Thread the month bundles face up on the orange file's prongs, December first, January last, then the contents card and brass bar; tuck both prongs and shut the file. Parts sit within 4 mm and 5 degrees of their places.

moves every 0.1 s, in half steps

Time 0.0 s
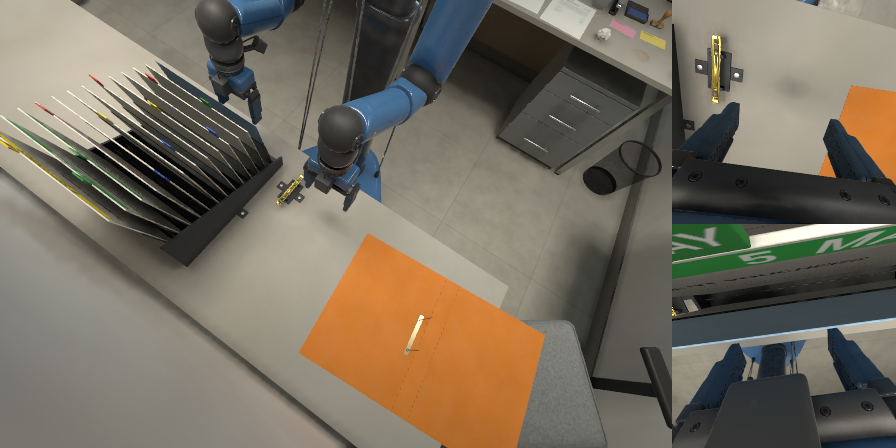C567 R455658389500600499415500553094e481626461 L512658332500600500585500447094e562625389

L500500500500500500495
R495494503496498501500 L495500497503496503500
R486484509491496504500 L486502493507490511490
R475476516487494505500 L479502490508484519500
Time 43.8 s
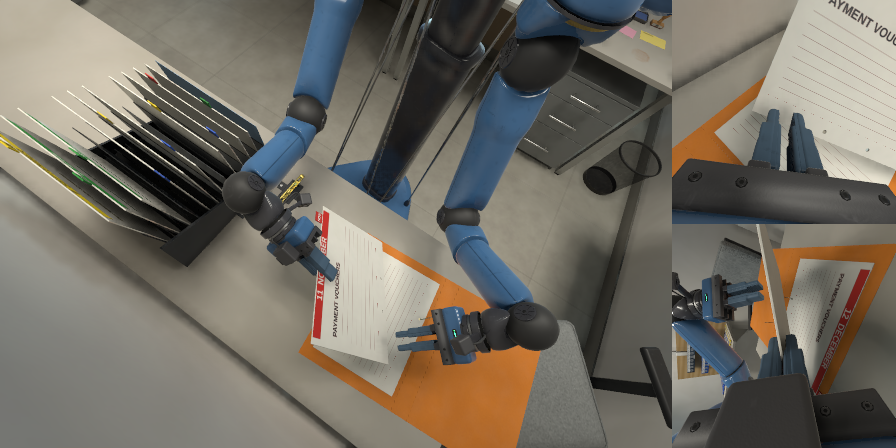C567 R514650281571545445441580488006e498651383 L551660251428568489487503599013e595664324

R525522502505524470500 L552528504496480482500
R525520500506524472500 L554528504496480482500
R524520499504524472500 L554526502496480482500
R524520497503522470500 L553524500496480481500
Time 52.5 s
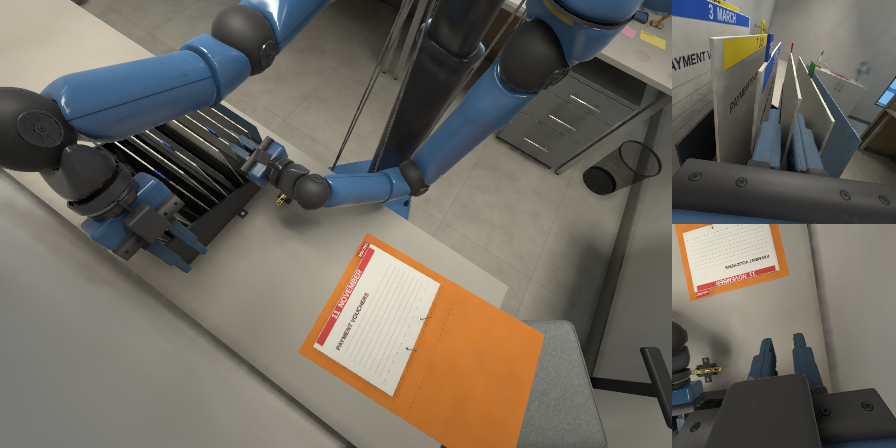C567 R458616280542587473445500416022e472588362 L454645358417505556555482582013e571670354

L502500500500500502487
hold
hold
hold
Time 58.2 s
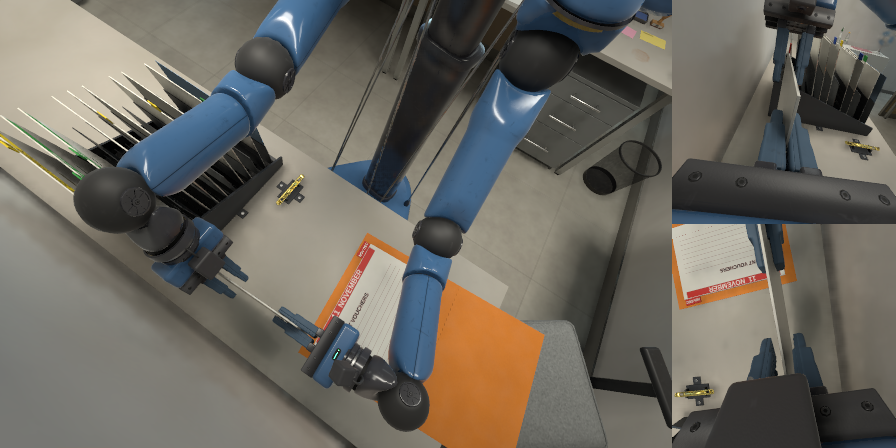C567 R471635273542587476447502415022e480598359 L490635262417518553554498584006e569643302

hold
R500498500500500500478
hold
hold
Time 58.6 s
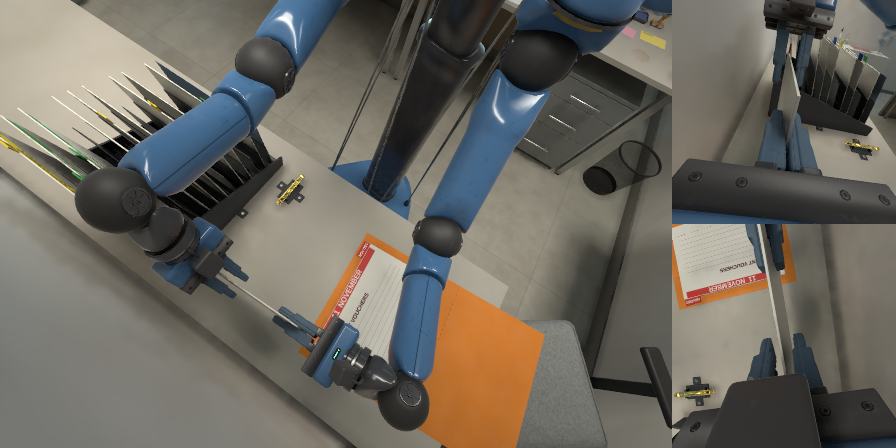C567 R471635273542587476447502415022e480598359 L490635262417518553554498584006e569643302

hold
hold
hold
L500498502500500500514
hold
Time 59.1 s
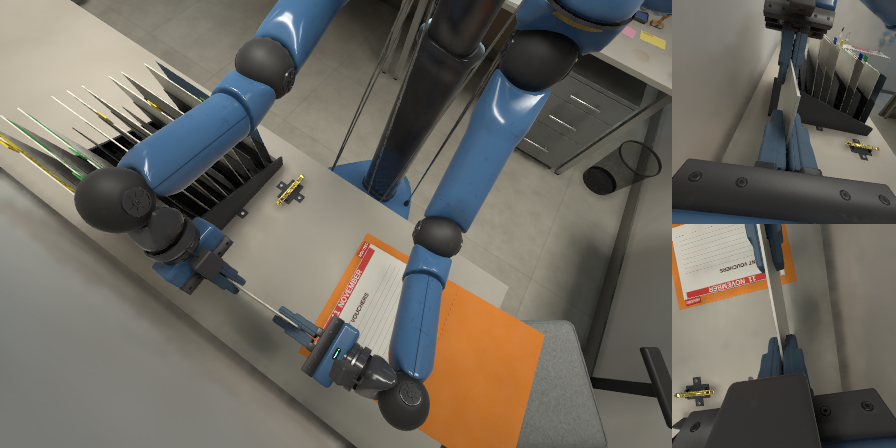C567 R471635273542587476447502415006e480598359 L490635262417519553553498584006e569643302

hold
hold
hold
hold
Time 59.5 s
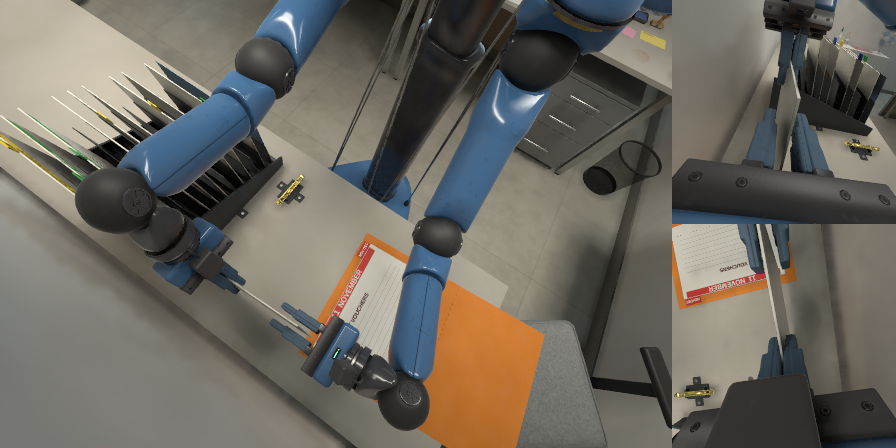C567 R471635273542587476447502415006e480598359 L490635262417519553554498584020e569643302

L504498499
R500496500 L518496490
R500492502 L536492477
R498486502 L558486466
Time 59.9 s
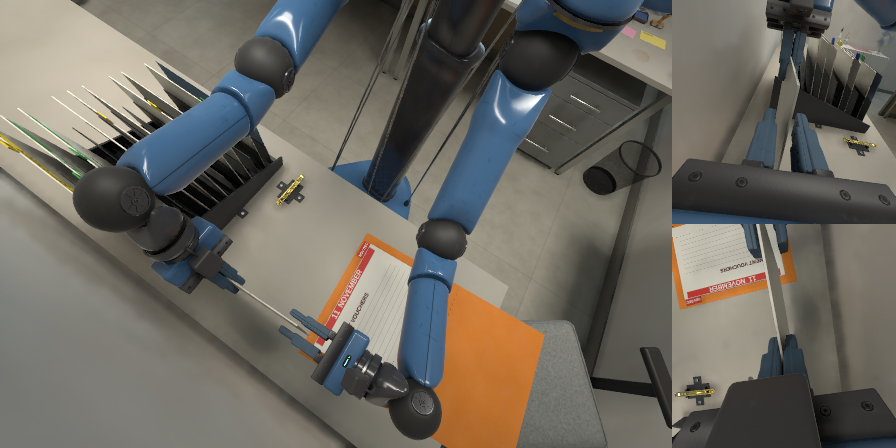C567 R471634274542587476447502415006e480597359 L495634258417518553554498584020e571642301

R500482502500502500500 L571486459
R511482504503508495500 L570490464499496496500
R523492509508514488500 L562500474498492492500
R533500511509520484500 L556508483496488491500
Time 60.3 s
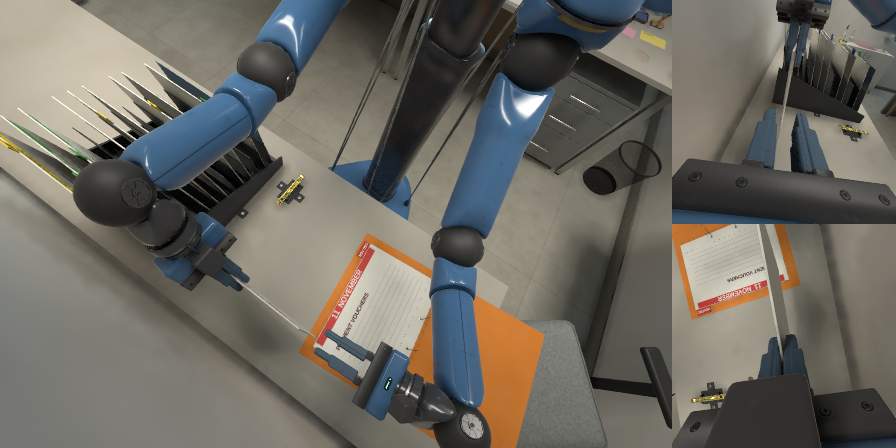C567 R474632274545586475441508420006e480600359 L510633250416522549550497587020e577640297

R540506513510526481500 L551514490495486489497
R548510514512528479500 L546518496497486486500
R552512513513526476500 L545522498496484484500
R556516512513526476500 L543526500496482484500
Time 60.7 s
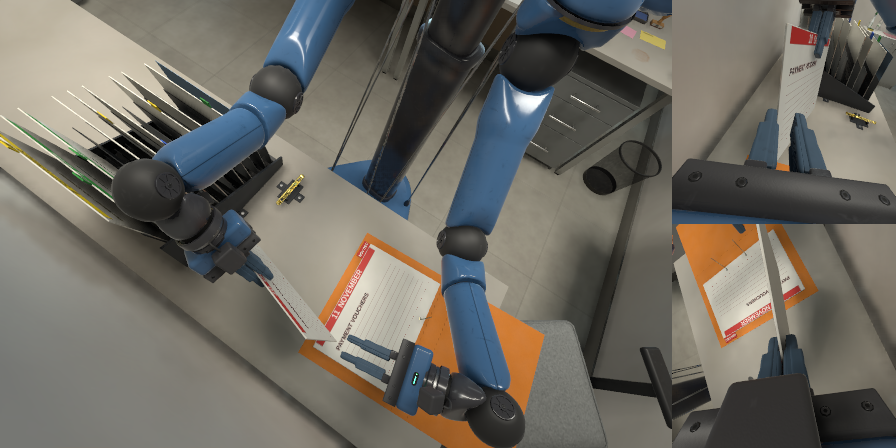C567 R485634277553580472428526435006e483613362 L520638249413533538538495592017e584645300

R556518512513526476500 L542528503494480485496
R556520510511526475500 L542530503494480483500
R553522508511526475500 L540532505494480483500
R551522509510526473500 L541532507494478483500
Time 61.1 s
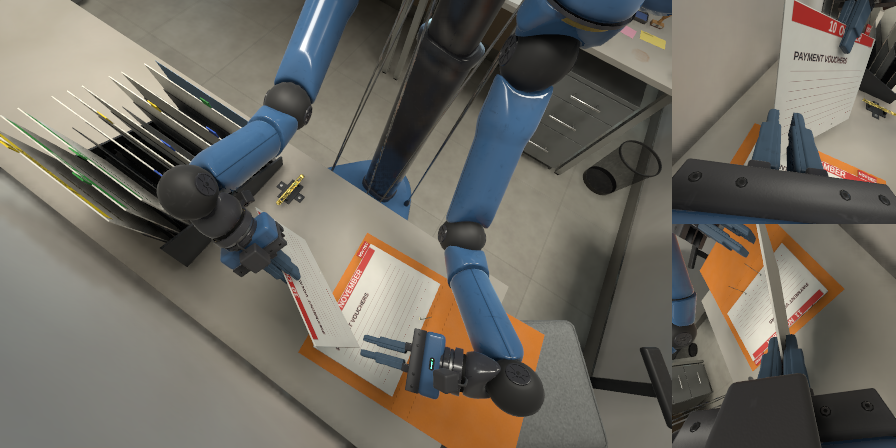C567 R497639279561572467423544454006e488626366 L529645250413545522523496597013e588653307

R551522509510526473500 L541532507496478482500
R547522508508526473500 L543532507496480482500
R541522507508524472500 L545534506494480483500
R536524506506524472500 L544534504494480483500
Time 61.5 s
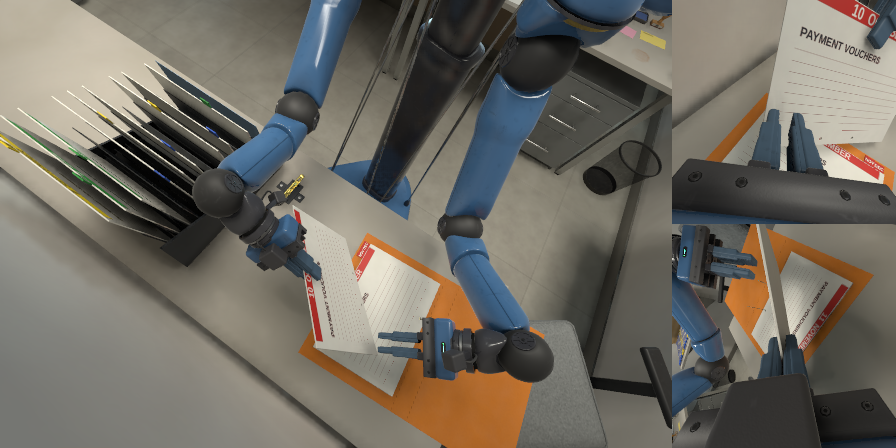C567 R507644280568560458427563472006e492638373 L539652251418557506506498600013e592659315

R534524506506524472500 L546532504494478483500
R532522507505524470500 L548532505494478483500
R530522505505524470500 L550530505494480483500
R528522504504524472500 L550530505496480482500
